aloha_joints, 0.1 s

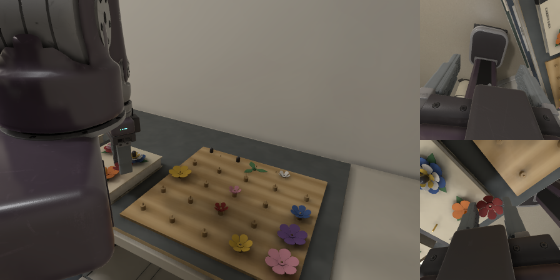R joints 15 8 75 83 -2 14 68, 329 -265 110, -1 -1 -100, -99 -14 1, 42. L joints -29 23 4 123 0 29 29, 350 29 276, 0 0 -100, 0 -100 0, 94. Torso joints 844. Base. Camera -285 -218 469, 82 -36 -44, -39 -92 4
[-0.505, 0.403, 0.075, 2.150, -0.004, 0.513, 0.509, 1.00, 0.266, 0.140, 1.310, 1.457, -0.035, 0.244, 1.194, 0.44, 0.844, 0.000, 0.000, 0.000]

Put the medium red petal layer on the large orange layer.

[-0.505, 0.403, 0.075, 2.151, -0.002, 0.513, 0.507, 1.00, 0.165, 0.246, 1.257, 1.349, 0.002, 0.296, 1.164, 0.44, 0.844, 0.000, 0.000, 0.000]
